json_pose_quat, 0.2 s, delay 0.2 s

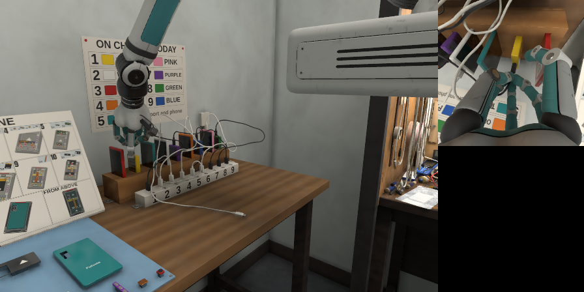R 746 90 161, 47 -22 -85, 76 60 26, 0, tips 0 -3 142, 48 -15 147, 5 6 142, -6 11 143, -10 0 146. Base. Camera -31 560 354, 65 -72 -23, -74 -67 -1
{"arm": {"position": [0.746, 0.090, 0.161], "rotation": [0.271, 0.448, 0.852, 0.011], "gripper": 0.000, "thumb": [0.000, -0.003, 0.142], "index": [0.048, -0.015, 0.147], "middle": [0.005, 0.006, 0.142], "ring": [-0.006, 0.011, 0.143], "little": [-0.010, 0.000, 0.146]}, "base": [0.000, 0.000, 0.000]}

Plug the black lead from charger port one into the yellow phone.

{"arm": {"position": [0.743, 0.089, 0.151], "rotation": [0.269, 0.448, 0.853, 0.009], "thumb": [0.000, 0.009, 0.134], "index": [0.048, -0.016, 0.147], "middle": [-0.002, -0.003, 0.134], "ring": [0.002, -0.002, 0.135], "little": [0.004, 0.002, 0.138]}}
